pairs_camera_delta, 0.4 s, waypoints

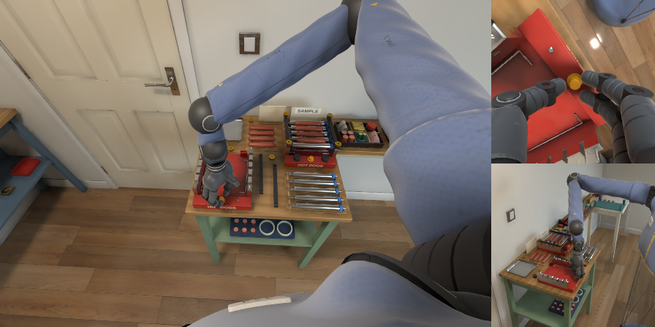R -87 117 819, 1 63 78, -66 59 -47, 19, tips 0 -22 177, 15 20 178, -15 20 178. Base. Head -19 51. Camera 783, 0 -63 -78

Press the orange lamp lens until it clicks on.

position x=-13 y=+5 z=-16 rotation rx=+0.0 ry=+0.1 rz=-0.1 grip=+1 thumb thumb_x=+0 thumb_y=-1 thumb_z=+0 index index_x=+0 index_y=+0 index_z=+0 middle middle_x=+0 middle_y=+0 middle_z=+0 | base forward=+0 left=+0 turn_left=+0.0
